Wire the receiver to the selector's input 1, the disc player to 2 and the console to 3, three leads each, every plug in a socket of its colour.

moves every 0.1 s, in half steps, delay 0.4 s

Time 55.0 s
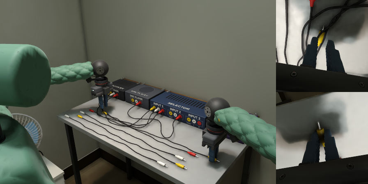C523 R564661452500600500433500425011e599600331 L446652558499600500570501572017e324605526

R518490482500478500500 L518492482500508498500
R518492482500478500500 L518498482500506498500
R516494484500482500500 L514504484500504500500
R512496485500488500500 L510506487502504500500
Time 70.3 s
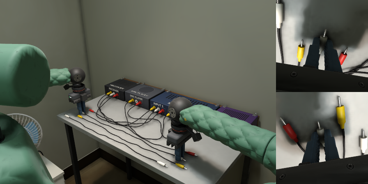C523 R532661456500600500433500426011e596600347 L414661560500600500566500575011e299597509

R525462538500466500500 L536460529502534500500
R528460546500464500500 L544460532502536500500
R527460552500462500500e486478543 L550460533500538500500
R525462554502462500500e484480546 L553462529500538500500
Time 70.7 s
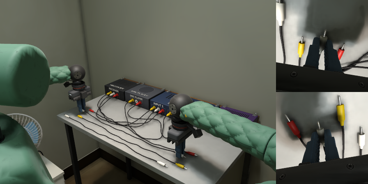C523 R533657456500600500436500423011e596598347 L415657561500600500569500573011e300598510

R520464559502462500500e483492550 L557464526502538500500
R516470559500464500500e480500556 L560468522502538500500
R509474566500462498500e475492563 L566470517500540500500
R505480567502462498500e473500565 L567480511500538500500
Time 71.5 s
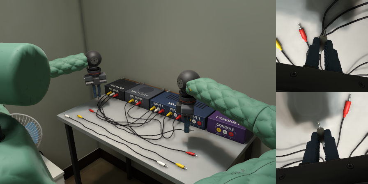C523 R542643480500600499485499401011e590591363 L437643573500600500597500526011e321603525

R477498566502462498500 L567498483500538500500
R473504565502462498500 L567504479500538500500
R467510564500460500500 L568508477500538500500
R468516558500462500500 L562514476500538498500
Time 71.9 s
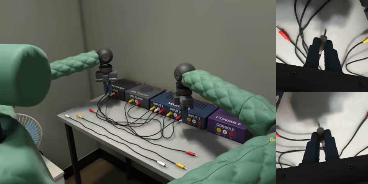C523 R541640495500600499514499401011e584590376 L453640574500600500600500497011e335606531

R470524557502462500500 L559524478502538498500
R475532553502462500500 L557530479502538500500
R488538543502462500500 L548538488500538500500e549516511
R498540532502464498500 L534540499500536500500
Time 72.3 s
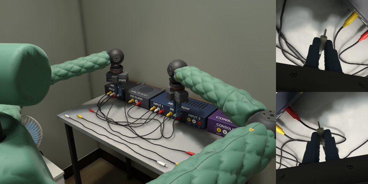C523 R536642510500600499542499409011e576591390 L467642571500600500595500469011e347608536

R503534521502474498500 L522534505500526500500
R505524511500488500500 L511522506500512500500
R504510503 L506510501
L502500498
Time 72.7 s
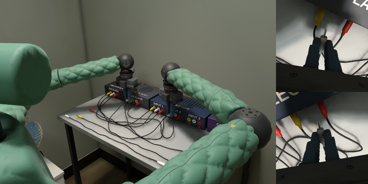C523 R531649522500600499566500424011e568595400 L479649567500600500583500444011e357610538

hold
hold
R506496503502500500500 L504496503
R509496509 L507496507
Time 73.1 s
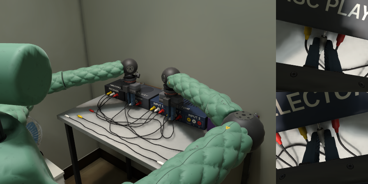C523 R532655525500600499575500433011e566598403 L482655569500600500575500434011e360612538

R513498512 L513494512
R514498514 L514494514
R516496516 L516496516502502498500
R520498519 L518496518
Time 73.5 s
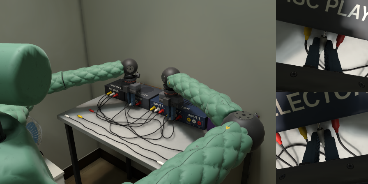C523 R532655525500600500574500433011e566598403 L483655569500600500575500434011e360612538

R515498512 L514494514
L509494507
R504498501 L502496500
R500498498 L498496498
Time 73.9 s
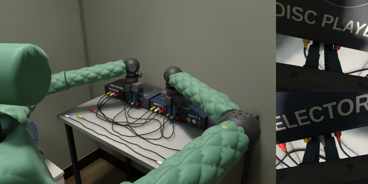C523 R535655529499600500575500433011e564598405 L485655572500600499575500433011e364613539

hold
hold
R503498496502500498514 L501494496500500500514
R503498496502500498506 L501494496500500500506
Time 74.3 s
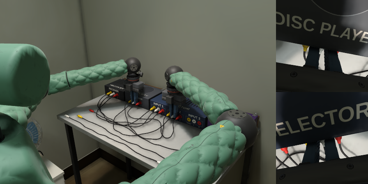C523 R535655530499600499575500433011e563599406 L486655573500600499574500433011e366613539

hold
R501496496500500500500
R497492496 L499492496
R493478491 L493480491
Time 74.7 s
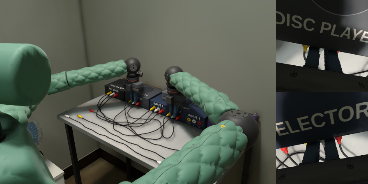C523 R535655530500600500575500433011e564598405 L486655573500600500574500433011e365613539

R490464485500502500500 L488466486502498500500
R491460477500512500500 L482460485502486500500
R490466468500522500500 L478466485500474500500
R496472457500530500500 L466472485498466500500e482490498
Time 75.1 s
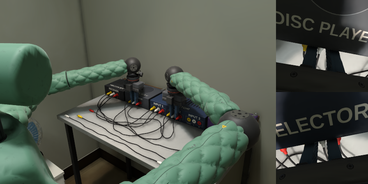C523 R536655530500600500575500433017e564598405 L486655573500600500574500433017e365613539

R503474446500534500500 L455476488500462500500
R506478440500534500500 L451478489500462500500
R508482437500534500500 L449482489500462500500
R508488439500534502500 L447486491500462500500
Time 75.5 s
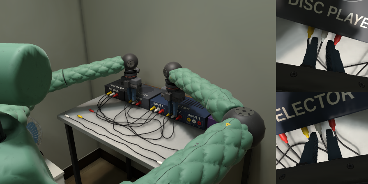C523 R534648525500600500569500427017e567595402 L483648571500600501581500441017e361611539

R510490439500534502500 L447488491500462500500
R510494437498534500500 L444490493500460500500
R512494437498534500500 L446492493500460500500
R513496435500536500500 L444494493500460500500
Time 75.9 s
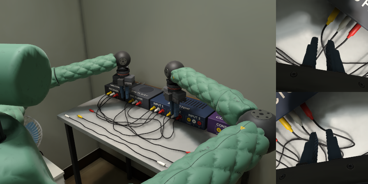C523 R535644513501600501548500412017e574592392 L473644569500600501594500466017e351608537

R513496435500536500500 L444496495498460500500
R512498437500534500500 L444498495498462500500
R512500437500534502500 L446500495500462500500
R515502435500534502500e522502453 L444500495500460502500
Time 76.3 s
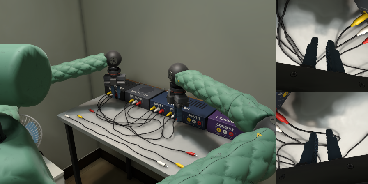C523 R537643501501600500525500403017e581592381 L461643567500600501600500494017e340607533

R514502437500534500500 L446502495500460502500
R512504437498536500500 L444504495500460500500
R512508439498534500500 L446508495500462500500
R514510439500534500500 L448510497500462500500
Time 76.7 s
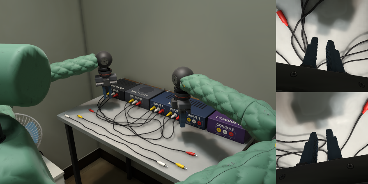C523 R540643487501600501498501400017e587592369 L449643567500600500597499524017e329606529

R514514441500534500500 L450514495500462500500
R513518447500532502500 L456516494500464500500
R510520457500530502500 L464518497500466500500
R508522471500524500500 L476520499500474500500
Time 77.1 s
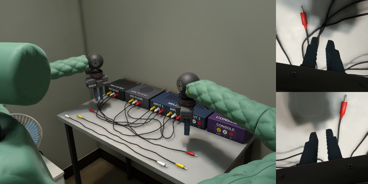C523 R543645474501600500473500404017e592591358 L437645566500600500586500551017e319603523

R504518484500514500500 L486518498500484500500
R501510492500506500500 L496510497
L498500498500498500500
R499498496
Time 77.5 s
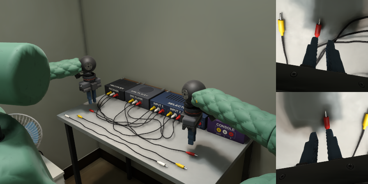C523 R545649463500600500450500413017e596594347 L428649566500600500569500572017e311601518

hold
L501496496
hold
hold
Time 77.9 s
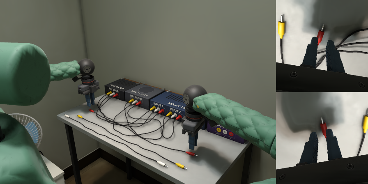C523 R546652462500600500445500417017e596595345 L427652566500600500564500577017e309601517

L500498498
hold
hold
hold
R494516497 L501516492500508500500
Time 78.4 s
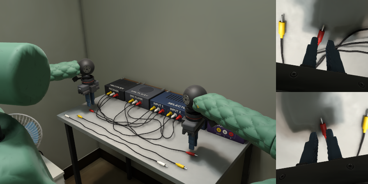C523 R546652462500600500445500417017e596595345 L427652566500600500564500577017e309600517

R488536496 L500534488500514500500
R490542499 L499540490500510500500
R496532499 L501532496
R500518498 L501516496
L499504496
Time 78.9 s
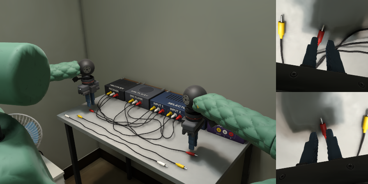C523 R545653461500600500445500417017e596596345 L427653565500600500565500576017e309601517

hold
hold
hold
L500496498
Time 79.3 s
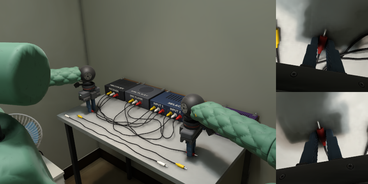C523 R544661462500600500445500417017e596600346 L427661564500600500569500573017e309601517

R498498498500500500483 L500496498500500500483
hold
hold
hold
hold
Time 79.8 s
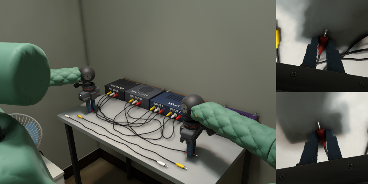C523 R544661462500600500445500417017e596600346 L427661564500600500569500573017e309601517

hold
R500490498 L500488498
R500478498 L500476498
R492472487 L492470487
R474472468e501486492 L474472470e500498500
R458476450e504486482 L458476452
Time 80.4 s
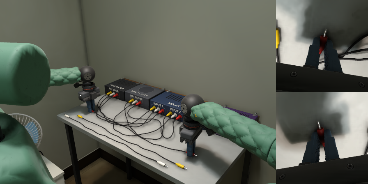C523 R544661462500600500445500417011e596600346 L427661564500600500569500573011e309601517

R446480438 L449480441
R440482434 L444480436
R442480432 L444480436500500500500e451480457
R448476439 L449476441e453488457
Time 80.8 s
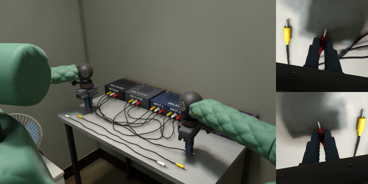C523 R541656458501600500445501417011e596598344 L423656560499600500569501573011e307600515

R456472450 L458468452
R483470478498494502500 L485470476498506502500
R520472517498486502500 L527472512500514502500
R550476549500480502500 L566476537500524500500
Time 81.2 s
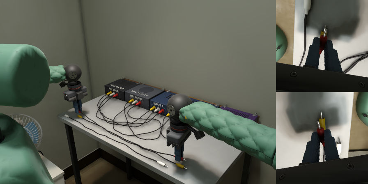C523 R529652444501600501445501417011e598595339 L412652547500600501569499573011e294595505

R564478565500476500500 L589476544500528500500
R570476566500472498500e494492529 L602474536500530500500
R567476557502472498500e495494526 L606476522502528500500
R562478551502472500500e495496524 L610478509502528498500
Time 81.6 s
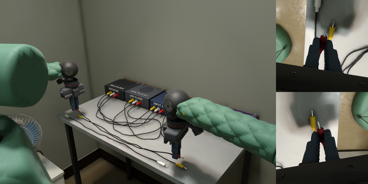C523 R528646442500600499450500413011e598593337 L412647545500600500573500568011e292594503

R559482544502472500500 L611480497502530498500
R555486540500474498500 L610486488500530500500
R552488535500474498500 L612488481500530500500
R544492530502472498500 L608492474500528500500e613516547
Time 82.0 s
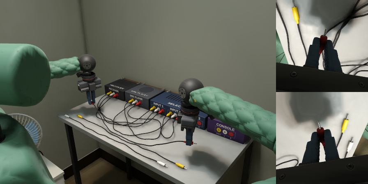C523 R542642457500600500469499405011e597591342 L434642553500600500586500551011e310600518

R543492524502472500500 L607492468500530500500e614514541
R542492522502472500500 L608490462502530498500
R538492517500474498500 L607494458502528498500
R534498515500474498500 L603498453500528500500
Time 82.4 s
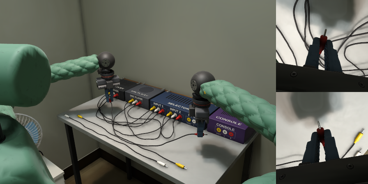C523 R554640465500600499489499401011e596590346 L458640550500600500595500530011e332606530

R532498514500472500500 L601496451500530500500
R533500510500472500500 L604498447500530498500
R529500508502474500500 L600500447500530498500e608508510
R527500506502474500500 L599502440500530500500
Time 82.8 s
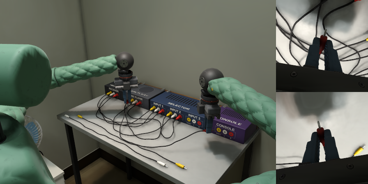C523 R563639470500600500509500400011e595591348 L481640543500600500600500509011e355609537

R526502503500472500500 L599500440500530500500
R526504503500472498500 L597504440500530498500
R524506503500472498500 L595504440500528498500
R524508501500474500500 L593506438500528500500e607510488
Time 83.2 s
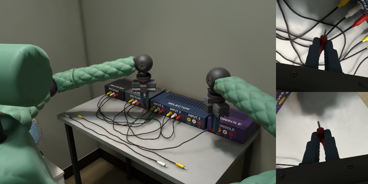C523 R570640473500600500529500404011e595592349 L503640532500600500599500486011e377611541

R524510499500474500500 L593508438500530500500e611508483
R524512499502472500500 L595514438500530498500e610508478
R522516501502472500500 L593520440500528498500
R522524503500474500500 L586524445500528498500
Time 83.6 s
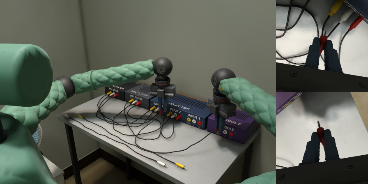C523 R575642474500600500548500413011e595593349 L524642519500600500594500465011e400613540

R521534507500474500500 L578532456500530498500
R519538509500478498500 L560536474502524498500
R517538510500486498500 L540538489502514500500
R511524510 L518526500
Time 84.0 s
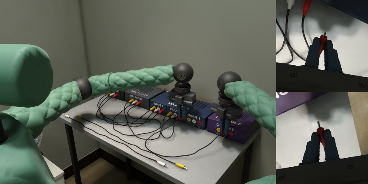C523 R581646475500600500565500424011e595595349 L545646507500600500584500445011e421614536

R503510504 L506510501500502498500
hold
hold
hold
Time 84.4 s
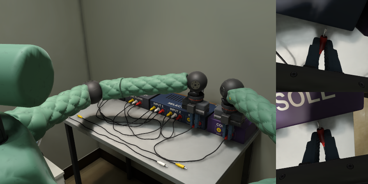C523 R585654477500600500575500434011e595599351 L556654502499600500575501434011e434617532

hold
hold
R498498500 L498496502
hold
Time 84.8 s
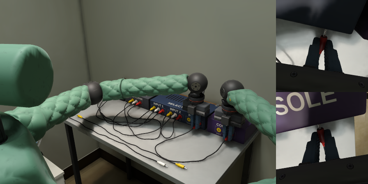C523 R585655477501600500575500433011e595600351 L557655502501600500575500433011e435618532

hold
hold
R504496503 L504498503
R507496507500500502500 L507498507500500502500
R511496511 L511498511
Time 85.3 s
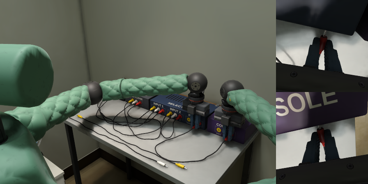C523 R585655478500600500575500433011e595600351 L556655503500600500575500433011e434618532

R512496514 L514498514
R516496518 L518498518
R518498518 L517498520
R512498514 L512498514
R507498507 Le511498495
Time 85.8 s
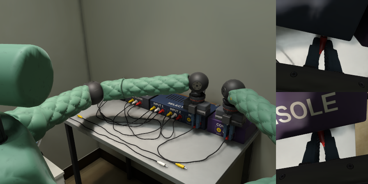C523 R587655479499600500575500433011e594600353 L558655505499600500575500433011e436618531

R502498500 L502498502
R500498498 L498498498
R498498498502500498500
hold
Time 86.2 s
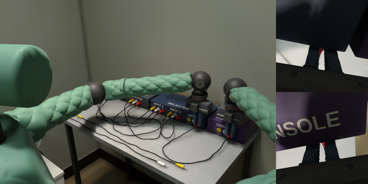C523 R589655482499600499575500434011e593600356 L560655507498600499575501433011e438618530

hold
R500498498502500500514 L498498498500498500515
R500496498502500500506 L498498498500498500506
hold
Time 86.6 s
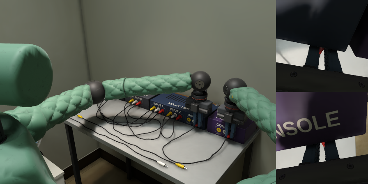C523 R589655482499600500575500434011e593600355 L560655507499600500575500433011e438617531

hold
R495488493 L495486495
R489472489 L491470491
R486464484500506500500 L475462491500496498500
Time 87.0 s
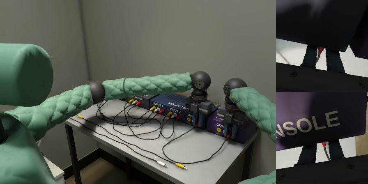C523 R589655482499600500575501434017e593600355 L560655507499600500575500434017e438617531

R482466482500516500500 L452462496500484500500
R474472480500524500500e501488496 L429466507500474500500
R469474478500530500500e501490494 L407474516500470500500e426496524
R461478473498532500500 L394480524500468500500
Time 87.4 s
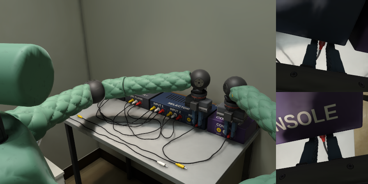C523 R588652481499600501574501433017e594599354 L559652506499600500575500434017e437616531

R460480470500532500500 L393482528500468500500
R460486468500534500500 L391488530498468502500
R460488470500534500500 L391490530498468502500
R458490470500532502500 L393492530500468502500
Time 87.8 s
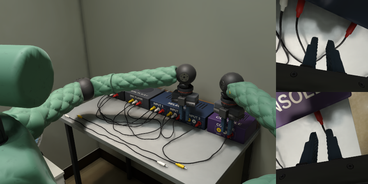C523 R582646476500600501560501420017e595595350 L542646509500600500586500450017e424614536

R458492468500532502500 L393492530500466500500e398494507
R458494468500534500500 L393494530500466500500
R456494470500532500500 L393494532500468502500
R458496470500532500500 L393496532500468502500
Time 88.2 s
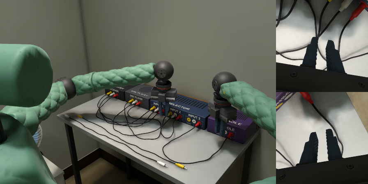C523 R573644470500600500539500408017e596594346 L519644515500600500596500472017e401614540

R458496470500534502500 L393496532500466502500
R458498470500534502500 L393496532500466500500
R458498470500532500500 L395498532500468500500
R458500470500532500500e500498498 L395500532500468500500
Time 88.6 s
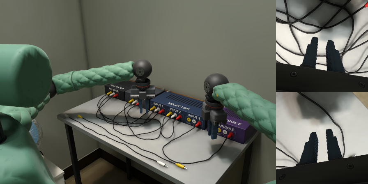C523 R564643464500600501516501401017e597593342 L496643522500600500600500496017e377613541

R458500470500532500500 L395500532500468502500
R458502470500532502500 L395502532500468502500
R458506468500532502500 L395502534500468500500
R458506470500532500500 L395502534500468500500
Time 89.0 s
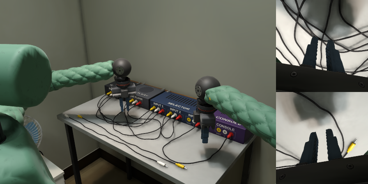C523 R555643458501600501491501400017e597593339 L473643530501600500598499521017e352611537

R458506470500534500500 L393504532500468500500
R458510470500534500500 L397506533500468500500
R460514470500532502500 L395508534500466502500
R463516475500532502500 L401512533500468502500
